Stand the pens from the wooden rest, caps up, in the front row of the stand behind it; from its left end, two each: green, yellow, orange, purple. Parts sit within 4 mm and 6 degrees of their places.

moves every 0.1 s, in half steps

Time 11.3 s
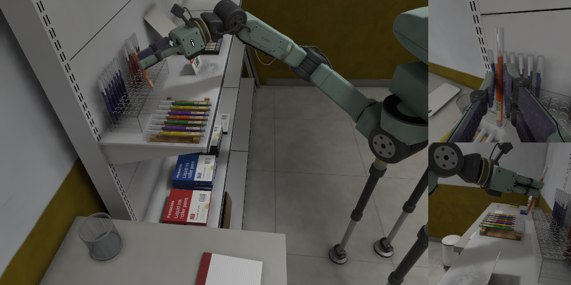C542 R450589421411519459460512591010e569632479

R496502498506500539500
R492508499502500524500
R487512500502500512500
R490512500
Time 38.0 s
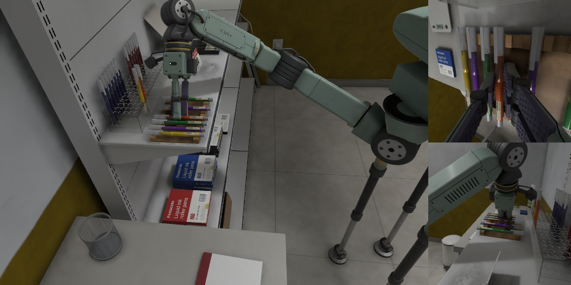C542 R467619408492585448512553584011e545619452

R500486503500500503497
R501472507500498510497
R500456513502498519497
R498446517502498532497
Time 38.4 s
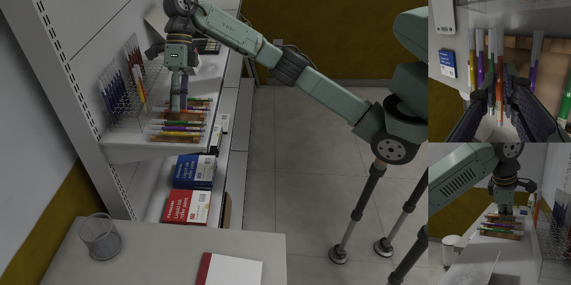C542 R467613409486584448508553584011e547616452

R496444521502496544497
R495444525502496550497
R492448525502496550497
R486454524503496549497
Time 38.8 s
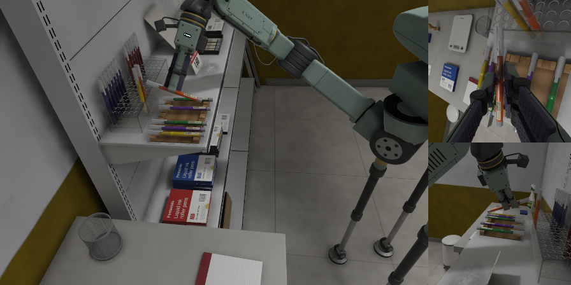C542 R466601414459576449486551585010e555616462

R482458525502496550497
R479462525502496550497
R476468525501496548497
R474472521502496550497
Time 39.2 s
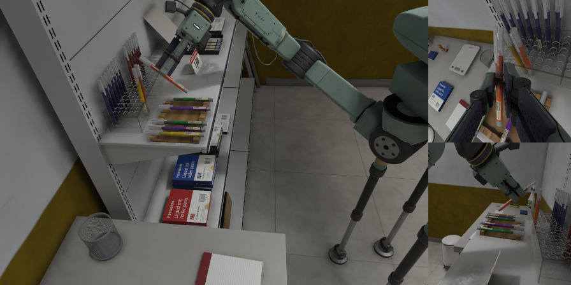C542 R461593419436556448467540585010e560623470

R474478519502496550500e505560525
R476482515502496547497
R474486516502496550497
R479492515503496552497
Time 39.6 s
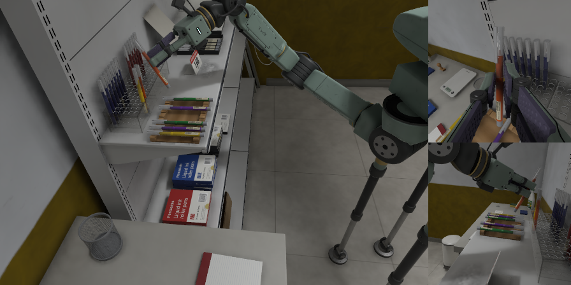C542 R456589423422534447453525585010e562637475

R482498509503496549497
R481504508501496546497
R478508508500496538497
R477510506500498523497
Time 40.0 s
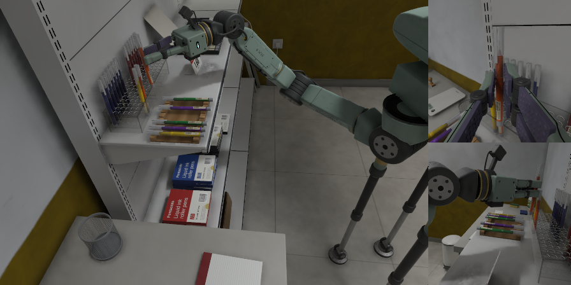C542 R451589425417503445445503583010e561654475

R477512503500500510497
R486512501500500503497
R493510501500500500497
R497504500500500500497
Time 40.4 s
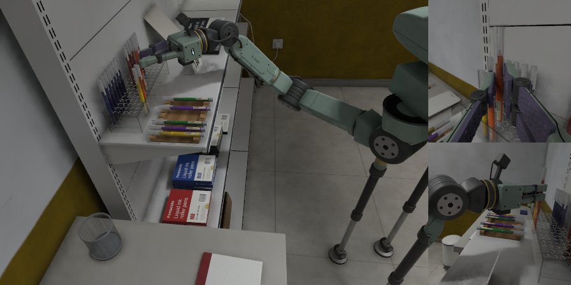C542 R448591426417500445445501583010e559657474

R499502498500500500497
R500502500499500498497
R500500500499500498497
R500498500500500500497
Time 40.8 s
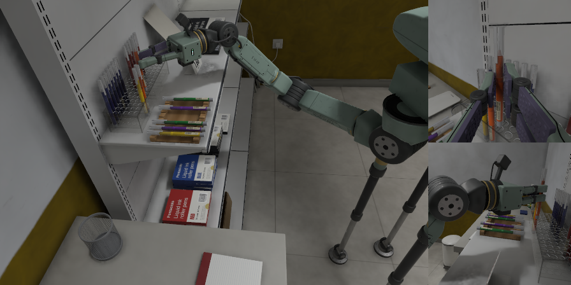C542 R448591426417500445445501583010e559657474

hold
R500500500500500500497
hold
R502504499
R502508499
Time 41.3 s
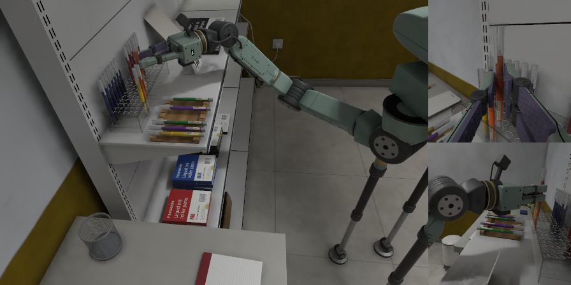C542 R448591426417500445445501583010e559657474

R500510500500500500497
R500510500
R500510500
R500512500500500500497
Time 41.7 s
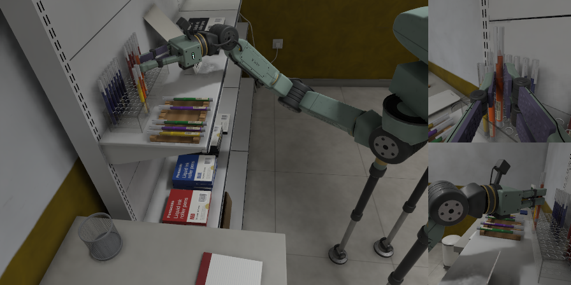C542 R448594426417500445445501583010e560659474

R500512500
R500510500
R500510500
R500512500
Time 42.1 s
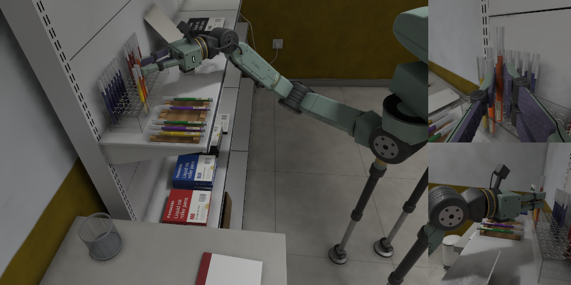C542 R448596426417500445445501583010e560661474

R500512500
R500512500
R500512500
R500512500
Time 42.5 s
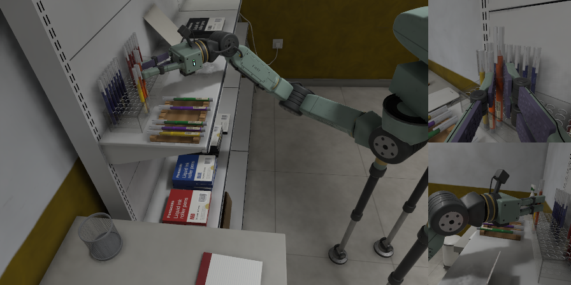C542 R448599426417500445445501583010e561663474

R500512500
R500512500
R500510500
R500510500
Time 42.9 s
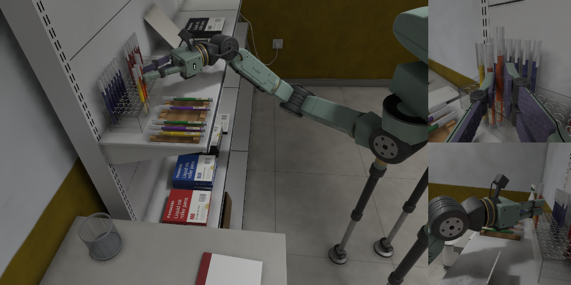C542 R448601426417500445445501583010e562665475

R500510500
R500512500
R500512500
R500510500
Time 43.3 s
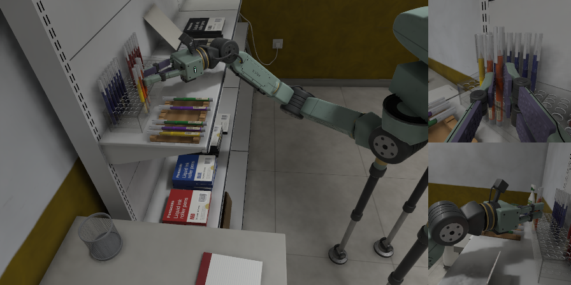C542 R448604426417500445445501583010e562667475

R500510500
R500510500
R500508500
hold
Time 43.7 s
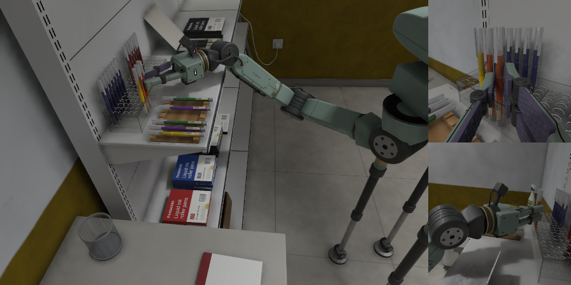C542 R448606426417500445445501583010e563669474

R500502500
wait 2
R500500500500500500510
R500500500500500500506
hold
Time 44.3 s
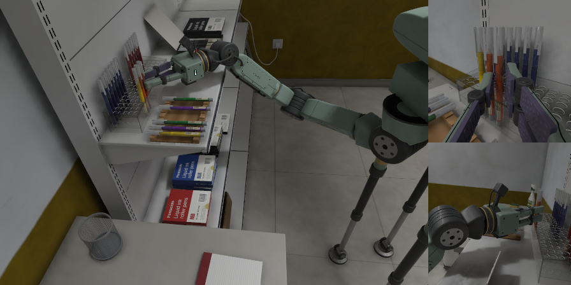C542 R448606426417500445445501583015e563669474

hold
hold
R505500503
R515500509
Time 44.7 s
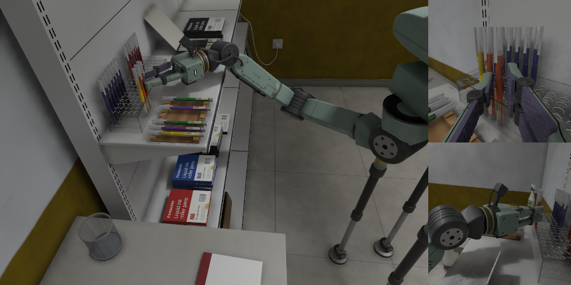C542 R448606426417500445445501583017e563669475

R528500513498500488500
R538500513499502473500
R539498507500504462500
R534498504498504456500
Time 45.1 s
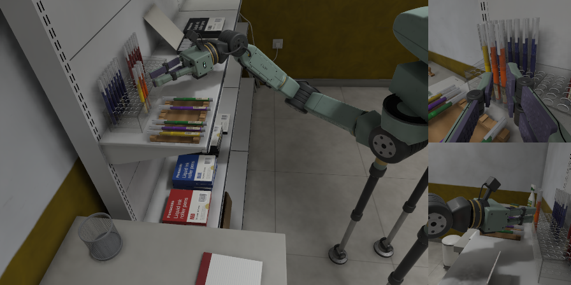C542 R456606428417514446447511584017e568662479

R528500500497504451500
R526502497498502450500
R525504495498502450500
R523504494498504453500
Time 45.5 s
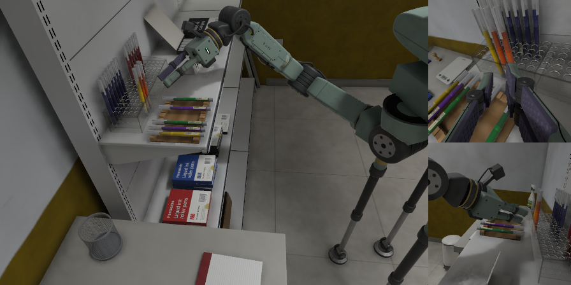C542 R462606428426542447457531585017e568645480

R522504492498504453500
R521506491497504451500
R517510489498504450500
R514510489499502452500
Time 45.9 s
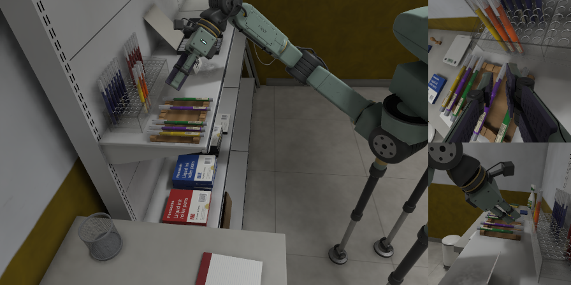C542 R466608426444565448474546585017e564630475

R512510490498504453500
R510510490497504451500
R505512491498504453500
R505512491499504454500
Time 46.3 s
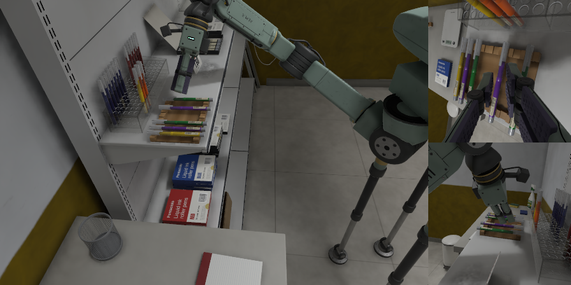C542 R468610424470580448495553584017e556619465

R505512491499504457500
R502512490499502464500
R501514492500502477500
R501514492500500490500
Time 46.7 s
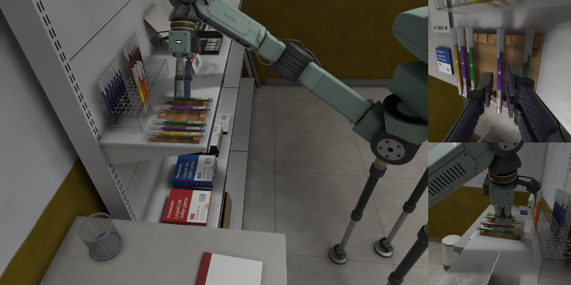C542 R469613422491584447511554584017e548614453

R501510494500500497500
hold
hold
hold
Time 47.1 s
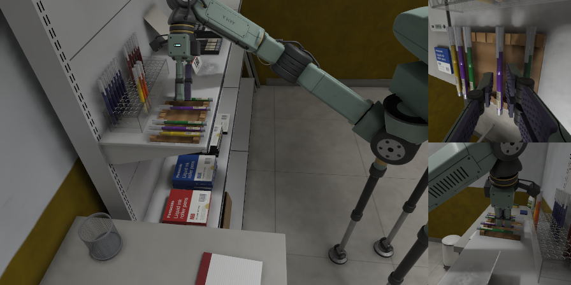C542 R469614421492585447512553584017e548615453

R498510494
R498522488
R497524487
R498520488
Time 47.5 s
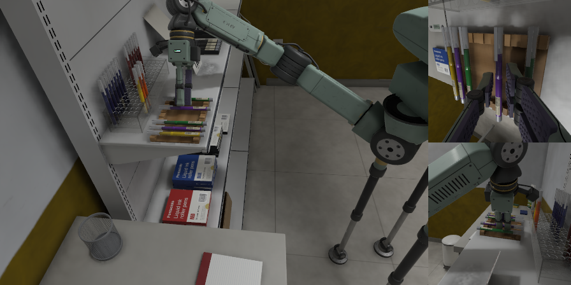C542 R469618419492585447512553584017e548617455

R498512491
R500506497500500500491
hold
hold
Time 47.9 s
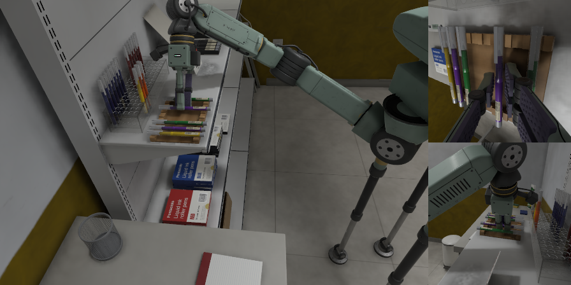C542 R469620418492585447512553584012e548619456

hold
hold
R500500500500500500496
R500498500
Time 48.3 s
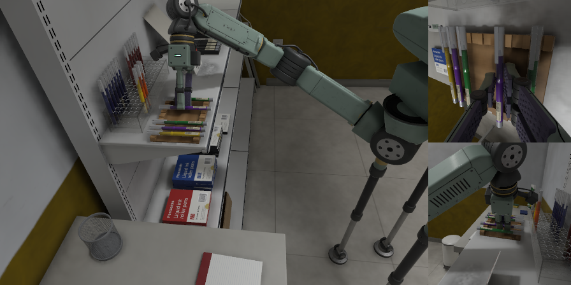C542 R469620418492585447512553584011e548619456

R500494500
R498486501
R498470504502500509500
R498456507501498520500
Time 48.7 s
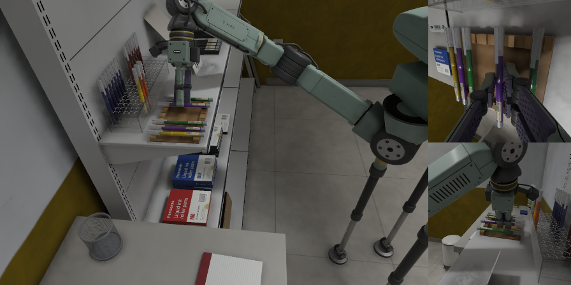C542 R469616418490585448510553584011e549617455

R498446510502498534500
R494444512502496544500e534504539
R493446513502496547500
R489450514502496550500
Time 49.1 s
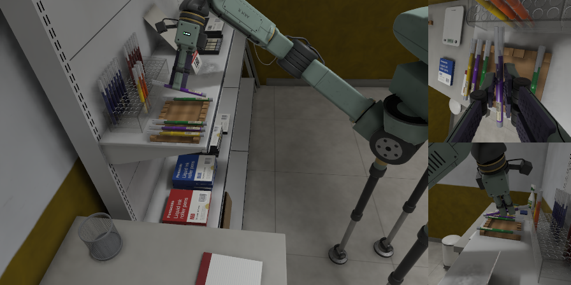C542 R468604421466579449492552585011e555616462

R484452515502496550500
R480456516502496550500
R477462516502496550500
R476468515502496550500
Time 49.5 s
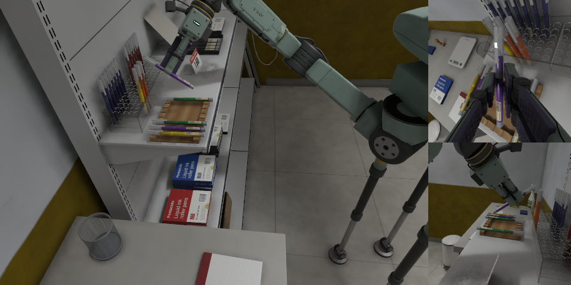C542 R463595424441562449471543586011e561621470

R473472514502496550500
R473476514502496550500
R474480513502496550500
R476486512502496550500
